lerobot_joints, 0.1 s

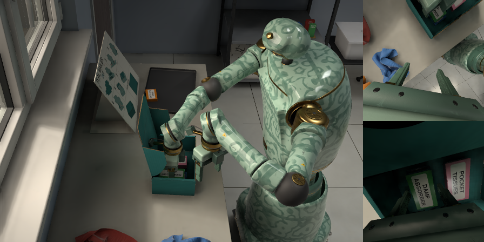R joints 88 -22 -73 40 97 -113 106, 556 137 754, -1 -1 -100, -16 -99 1, 68. L joints 110 66 -78 122 144 -127 43, 456 298 919, 0 -1 -100, -85 -53 0, 69. Torso joints 173. Base. Camera 688 1274 1941, -11 -77 -63, -99 11 4
{"right_j1.pos": 87.9, "right_j2.pos": -22.3, "right_j3.pos": -72.5, "right_j4.pos": 40.4, "right_j5.pos": 97.3, "right_j6.pos": -113.0, "right_j7.pos": 105.7, "right_grip.pos": 62, "left_j1.pos": 109.9, "left_j2.pos": 66.4, "left_j3.pos": -78.1, "left_j4.pos": 121.6, "left_j5.pos": 143.8, "left_j6.pos": -126.8, "left_j7.pos": 42.9, "left_grip.pos": 62, "t1.pos": 173.4, "forward.pos": 0.0, "left.pos": 0.0, "turn_left.pos": 0.0}

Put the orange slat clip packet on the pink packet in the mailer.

{"right_j1.pos": 88.8, "right_j2.pos": -21.9, "right_j3.pos": -72.0, "right_j4.pos": 41.7, "right_j5.pos": 98.6, "right_j6.pos": -114.8, "right_j7.pos": 107.2, "right_grip.pos": 62, "left_j1.pos": 109.9, "left_j2.pos": 66.4, "left_j3.pos": -78.1, "left_j4.pos": 121.6, "left_j5.pos": 143.8, "left_j6.pos": -126.8, "left_j7.pos": 42.9, "left_grip.pos": 62, "t1.pos": 173.4, "forward.pos": 0.0, "left.pos": 0.0, "turn_left.pos": 0.0}
